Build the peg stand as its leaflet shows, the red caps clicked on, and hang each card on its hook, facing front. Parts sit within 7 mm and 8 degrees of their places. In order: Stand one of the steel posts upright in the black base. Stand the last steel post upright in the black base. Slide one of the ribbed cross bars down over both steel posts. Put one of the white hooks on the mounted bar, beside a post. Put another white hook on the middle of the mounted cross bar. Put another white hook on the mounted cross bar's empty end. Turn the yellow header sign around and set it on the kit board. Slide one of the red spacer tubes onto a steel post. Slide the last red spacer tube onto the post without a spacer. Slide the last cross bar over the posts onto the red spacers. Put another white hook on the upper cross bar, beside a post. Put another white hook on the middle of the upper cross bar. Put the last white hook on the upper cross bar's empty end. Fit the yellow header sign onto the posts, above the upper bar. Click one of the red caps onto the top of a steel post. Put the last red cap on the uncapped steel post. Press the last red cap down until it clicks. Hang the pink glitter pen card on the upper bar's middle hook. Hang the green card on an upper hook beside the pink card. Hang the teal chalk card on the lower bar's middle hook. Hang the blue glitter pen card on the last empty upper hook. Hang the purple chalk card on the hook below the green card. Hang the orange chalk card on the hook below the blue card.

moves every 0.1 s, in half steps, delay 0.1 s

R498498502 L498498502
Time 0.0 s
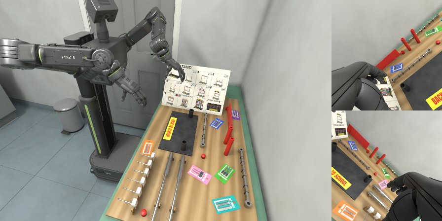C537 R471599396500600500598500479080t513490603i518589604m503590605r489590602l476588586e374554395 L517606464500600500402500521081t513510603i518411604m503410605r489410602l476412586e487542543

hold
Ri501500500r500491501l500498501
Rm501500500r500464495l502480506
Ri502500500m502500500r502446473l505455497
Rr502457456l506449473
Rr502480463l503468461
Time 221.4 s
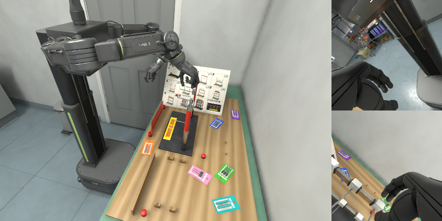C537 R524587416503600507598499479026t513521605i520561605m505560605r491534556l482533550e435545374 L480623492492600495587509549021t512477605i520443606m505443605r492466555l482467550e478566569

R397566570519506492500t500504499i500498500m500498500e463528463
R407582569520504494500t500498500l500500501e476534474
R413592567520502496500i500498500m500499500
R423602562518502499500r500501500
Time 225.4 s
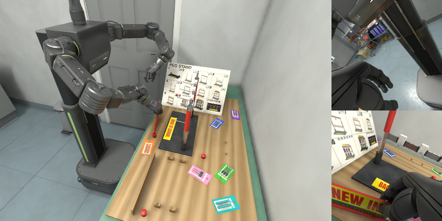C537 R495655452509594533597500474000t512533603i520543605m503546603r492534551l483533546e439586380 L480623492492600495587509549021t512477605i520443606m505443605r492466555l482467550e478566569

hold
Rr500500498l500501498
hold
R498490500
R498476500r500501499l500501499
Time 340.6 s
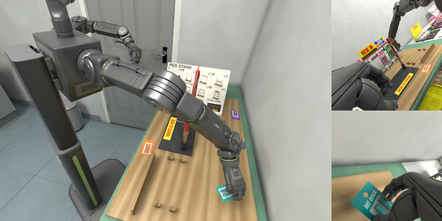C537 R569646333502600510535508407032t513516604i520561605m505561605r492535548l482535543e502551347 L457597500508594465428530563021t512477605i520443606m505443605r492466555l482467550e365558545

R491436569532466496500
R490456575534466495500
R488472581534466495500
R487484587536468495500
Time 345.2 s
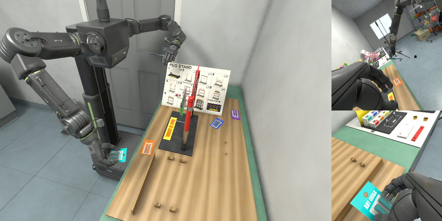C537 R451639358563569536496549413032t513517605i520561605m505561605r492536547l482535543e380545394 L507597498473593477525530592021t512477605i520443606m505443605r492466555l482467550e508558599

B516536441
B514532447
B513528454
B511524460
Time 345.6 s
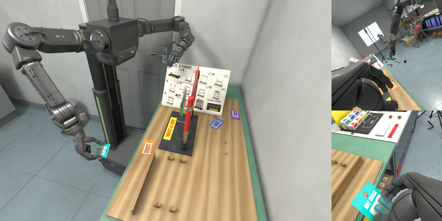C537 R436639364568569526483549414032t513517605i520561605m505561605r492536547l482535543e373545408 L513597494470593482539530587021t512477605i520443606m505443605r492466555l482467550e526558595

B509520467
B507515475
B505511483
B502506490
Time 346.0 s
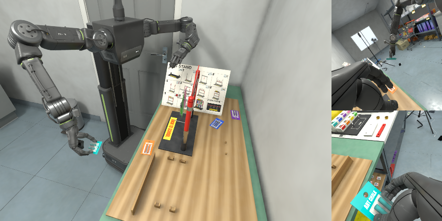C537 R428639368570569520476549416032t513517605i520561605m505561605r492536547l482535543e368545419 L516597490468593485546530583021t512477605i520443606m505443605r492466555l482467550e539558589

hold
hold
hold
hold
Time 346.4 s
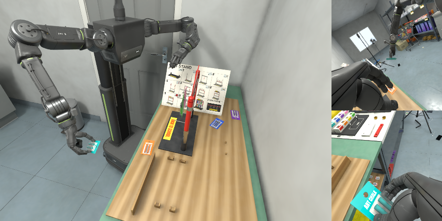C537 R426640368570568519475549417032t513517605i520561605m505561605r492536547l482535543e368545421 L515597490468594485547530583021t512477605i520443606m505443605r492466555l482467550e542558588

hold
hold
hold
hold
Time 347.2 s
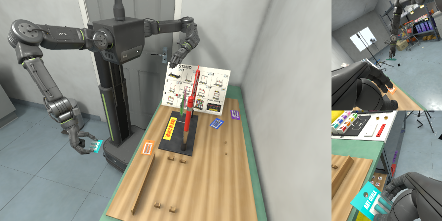C537 R430640370573566519477549416032t513517605i520561605m505561605r492536547l482535543e369545420 L516597490468594485547530583021t512477605i520443606m505443605r492466555l482467550e542558588

R560510546494500476500
R575512558490502471500
R586512570485506465500
R592514581481508461500
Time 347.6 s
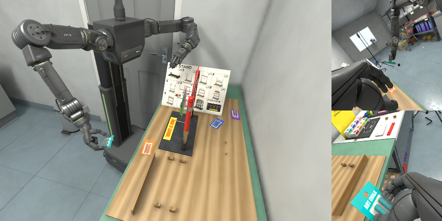C537 R444642380584552515486547413031t513516605i519561605m505561605r492536547l482535543e379545414 L516597490468594485547529583021t512477605i520443606m505443605r492466555l482467550e542558588

R593514587479512461500
R593512591475514464500
R591508591473516466500
R591506593471516466500
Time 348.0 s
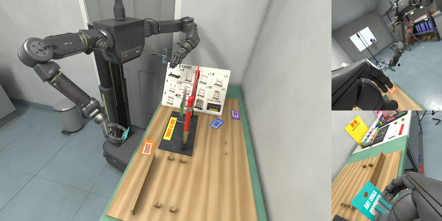C537 R460644394594534502488538408031t513516605i519561605m505561605r492536547l482535543e375565414 L516597490468594485547530583021t512477605i520443606m505443605r492466555l482467550e542558588

R592506595469516468500
R594504599469516468500
R596504599468516470500
R598502601468514472500
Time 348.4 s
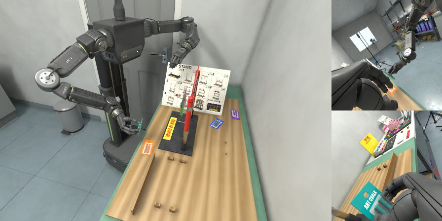C537 R473645407598519490485525404031t513516605i519561605m505561605r492536547l482535543e371592422 L516597490468594485547530583021t512477605i520443606m505443605r492466555l482467550e542558588

R600502601468514476500
R602500599468512478500
R604500596470510480500
R607500588475508484500
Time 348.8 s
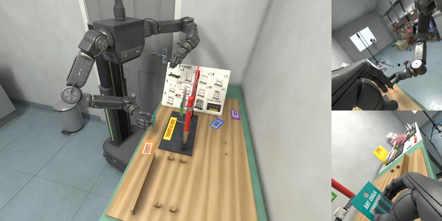C537 R492645425598501478478508403031t513516605i519561605m505561605r492536547l482535543e386626443 L516597490468594485547530583021t512477605i520443606m505443605r492466555l482467550e542558588

R610504576481506487500
R602506550487504493500e608544548
R592508527
R571508509
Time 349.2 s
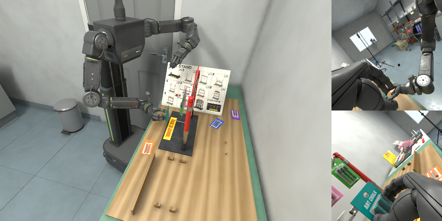C537 R510646435597493475475500403031t513516605i519561605m505561605r492536547l482535543e404635453 L516597490468594485547530583021t512477605i520443606m505443605r492466555l482467550e542558588

R552506498
R530504496
hold
hold
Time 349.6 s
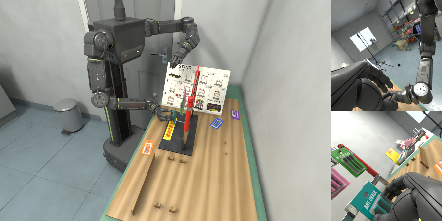C537 R517647434597493475475500403031t513516605i519561605m505561605r492536547l482535543e411636454 L516597490468593485547530583021t512477605i520443606m505443605r492466555l482467550e542558588

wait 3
R498500498
R496500498
hold
hold
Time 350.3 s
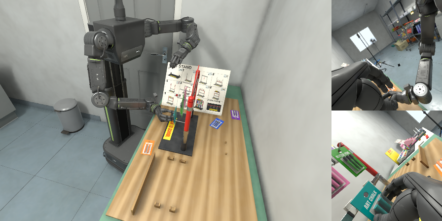C537 R517647434597493475475500403031t513516605i519561605m505561605r492536547l482535543e411636454 L516597490468593485547530583021t512477605i520443606m505443605r492466555l482467550e542558588

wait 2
R502498500
R504498498
R508498497
R508498499
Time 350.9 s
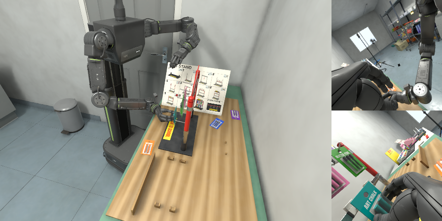C537 R517647434597493475475500403031t513516605i519561605m505561605r492536547l482535543e411636454 L516597490468593485547530583021t512477605i520443606m505443605r492466555l482467550e542558588

R510498499
R510500497
R510500497
R510502497
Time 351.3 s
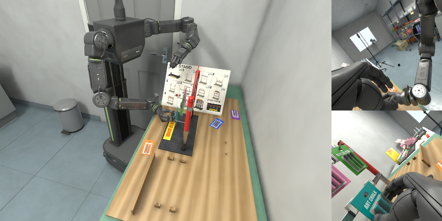C537 R520647433597493475475500403031t513516605i519561605m505561605r492536547l482535543e413636455 L516597490468593485547530583021t512477605i520443606m505443605r492466555l482467550e542558588

R512502497
R512502497
R512502497
R510500497
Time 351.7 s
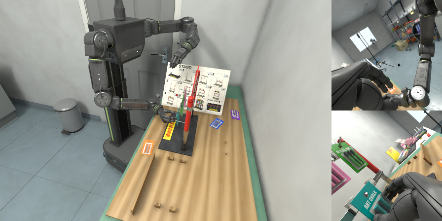C537 R522648433597493475475500403031t513516605i519561605m505561605r492536547l482535543e415636455 L516597490468593485547530583021t512477605i520443606m505443605r492466555l482467550e542558588

R510500497
R510502495
R512502495
R512502497t502526492i499487497
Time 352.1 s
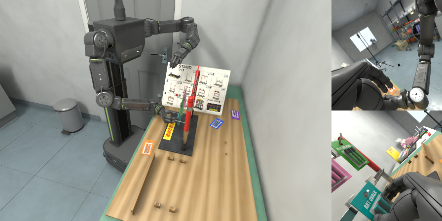C537 R524648432597493475475500403031t513516605i519561605m505561605r492536547l482535543e418636455 L516597490468593485547530583021t512477605i520443606m505443605r492466555l482467550e542558588

R512500497
R510500497
R508502497
R506504498
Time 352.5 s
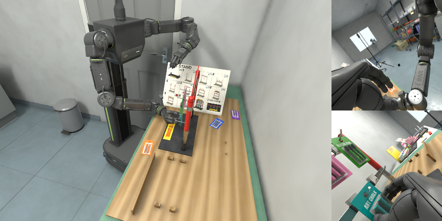C537 R526648432597493475475500403031t513516605i520561605m505561605r492536547l482535543e420636456 L516597490468593485547530583021t512477605i520443606m505443605r492466555l482467550e542558588

hold
hold
hold
Rt501521494i499489497m500491497
Rt500508498i499496499m500496499
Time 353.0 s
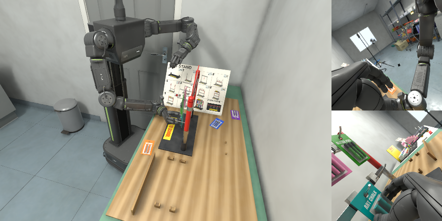C537 R527649431597493475475500403031t513517605i520561605m505561605r492536547l482535543e421636456 L516597490468593485547530583021t512477605i520443606m505443605r492466555l482467550e542558588

Rt500499500i500501500m500501500
hold
Rt501499500i500502500m500502500
Rt500499500i500502500m500502500
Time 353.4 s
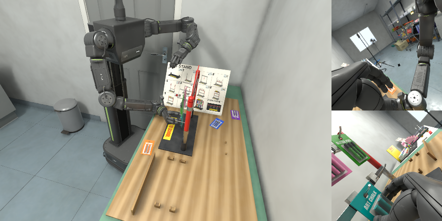C537 R527649431597493475475500403036t512514604i520562605m505562605r492536547l482535543e421636456 L516597490468593485547530583021t512477605i520443606m505443605r492466555l482467550e542558588

Rt500495500i500505500m500505500r500500501l500500501
Rt500494500i500506500m500506500r500500503
Rt500496500r500499503l500498504
Rt500499500i500502500m500502500r500498505l500499503
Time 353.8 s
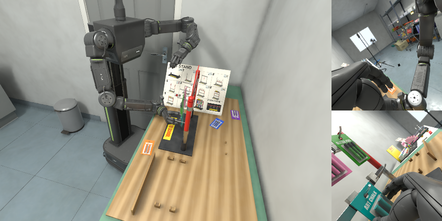C537 R527649431597493475475500403046t512509605i520568605m505568605r492536549l482535544e421636456 L516597490468593485547530583021t512477605i520443606m505443605r492466555l482467550e542558588

R496500502t500499500i500502500m500502500r500499503
R484500505t500497500i500504500m500503500r500500503l500500501
R471502508m500503500r500500503l500500501
R449500512r500500502l500500501e457500489
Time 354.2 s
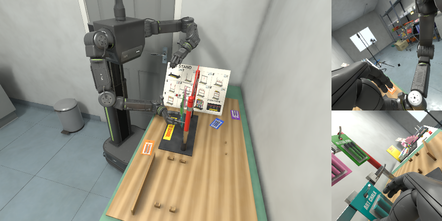C537 R526649432597493475475500403051t512507605i520571605m505571605r492534553l482533547e419636456 L516597490468593485547530583021t512477605i520443606m505443605r492466555l482467550e542558588

R431496513r500500502l500500501
R422472506r500500501l501499503
R423442492
R434416471
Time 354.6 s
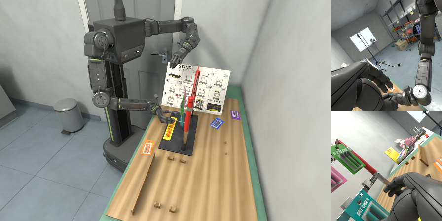C537 R517648433597494475475500403054t512506605i520573605m505572605r492534555l482533548e410636454 L516597490468593485547530583021t512477605i520443606m505443605r492466555l482467550e542558588

R446404452
R455404437e451462440
R461408431
R463420435
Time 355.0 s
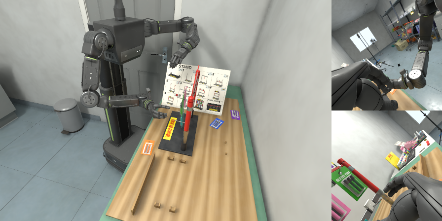C537 R506632425597494475475500403054t512506605i520573605m505572605r492534555l482532550e397629443 L516597490468593485547530583021t512477605i520443606m505443605r492466555l482467550e542558588

R464430445498500498500
R469446460
R476458474
R485476485
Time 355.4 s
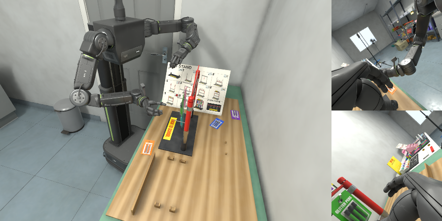C537 R500621416597494476476500403054t512506605i520573605m505572605r492534555l482532550e391623436 L516597490468593485547530583021t512477605i520443606m505443605r492466555l482467550e542558588

hold
R498496498
hold
hold
R498498502
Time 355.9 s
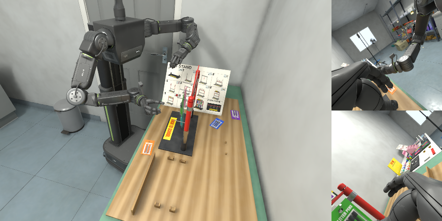C537 R499619414597493475475500403054t512506605i520573605m505572605r492534555l482532550e391622436 L516597490468593485547530583021t512477605i520443606m505443605r492466555l482467550e542558588

hold
hold
R498498502
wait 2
L496498502t500504500i500496500m500496500
L494496504t500510500i500491500m500491500
L494496504t500515500i500486500m500486500
Lt501513500i500488500m500488500
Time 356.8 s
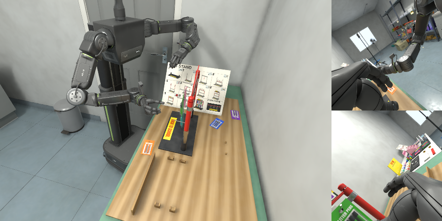C537 R499618414597493475475500403054t512506605i520573605m505572605r492534555l482532550e391622436 L516597490468594485547530583033t512483605i520437606m505437605r492466555l482467550e541557589

hold
hold
hold
hold
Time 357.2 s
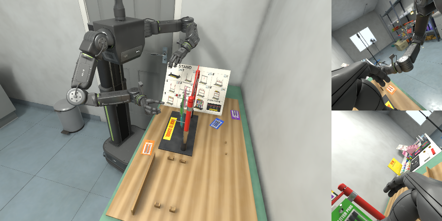C537 R499618414597493475475500403054t512506605i520573605m505572605r492534555l482532550e391622436 L515597490468593485547530583054t513494605i520428606m505428605r492466555l482467550e541557589

hold
hold
L496498500
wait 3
B500499499
B503494491
B507484476
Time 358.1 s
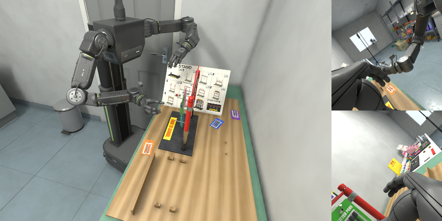C537 R499618414597493475475500403054t512506605i520573605m505572605r492534555l482532550e390622436 L515597490468593485548530583054t513494605i520428606m505428605r492466555l482467550e541557588

B511473460
B515463446
B517456436
B518453431
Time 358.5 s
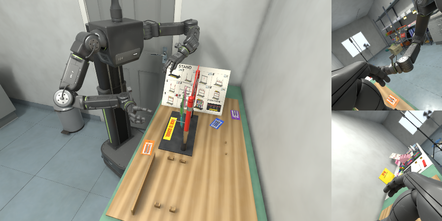C537 R476619387592493460460500408054t512506605i520573605m505572605r492534555l482532550e372622426 L504597460466593490560530574054t513494605i520428606m505428605r492466555l482467550e545557552

B518453432
B517457437
B514463446
L502500506498500500500 B510473459
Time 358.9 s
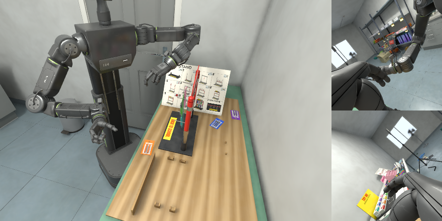C537 R446619363584493445445500416054t512506605i520573605m505572605r492534555l482532550e353622420 L485597430465594496572529563054t513494605i520428606m505428605r492466555l482467550e543557519

B506484475
L505498510
hold
hold
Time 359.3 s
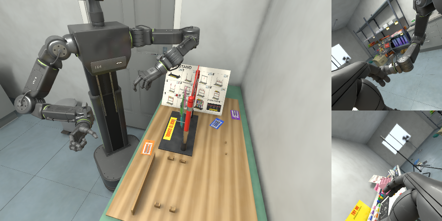C537 R434618357580493440440500420054t512506605i520573605m505572605r492534555l482532550e342623418 L478597421465594498575530558054t513494605i520428606m505428605r492466555l482467550e540558502

hold
hold
hold
hold
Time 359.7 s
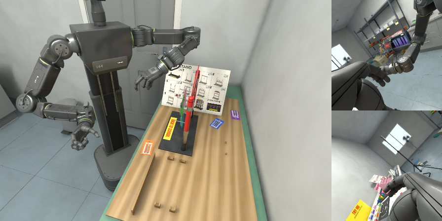C537 R434619356580493440440500420054t512506605i520573605m505572605r492534555l482532550e342622418 L478597420465593498575530559054t513494605i520428606m505428605r492466555l482467550e540557502

hold
hold
hold
hold
